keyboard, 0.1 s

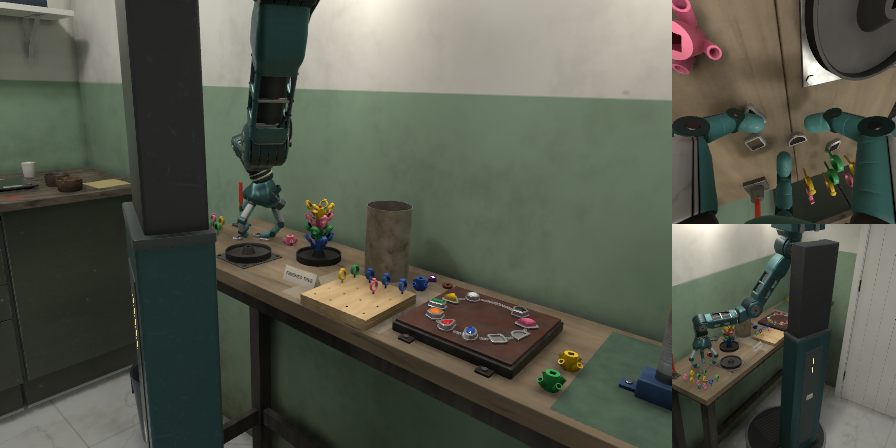R -219 388 1263, -27 96 -3, -95 -27 -15, 51, tips 0 -33 138, 29 17 139, -29 17 138. Base. Camera 1254, 1 27 96, 100 -3 0

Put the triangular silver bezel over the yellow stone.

> r4 z2
